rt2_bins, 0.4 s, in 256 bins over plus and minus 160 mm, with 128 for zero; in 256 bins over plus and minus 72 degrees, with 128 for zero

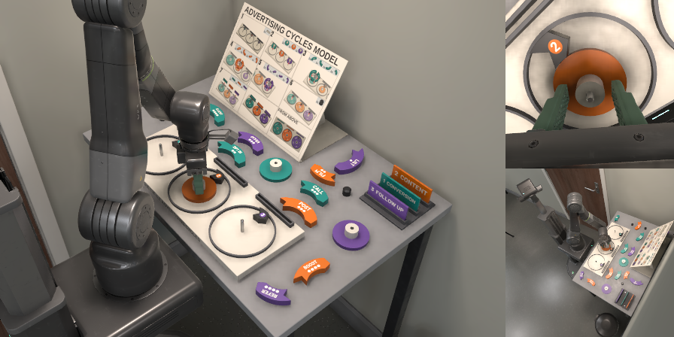R 323 105 54, 0 0 -100, -55 -84 0, 48. Base. Camera -210 -767 1040, 46 57 -68, 77 -63 0

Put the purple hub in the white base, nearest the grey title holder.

0 131 122 144 128 128 126 135 128 128 128
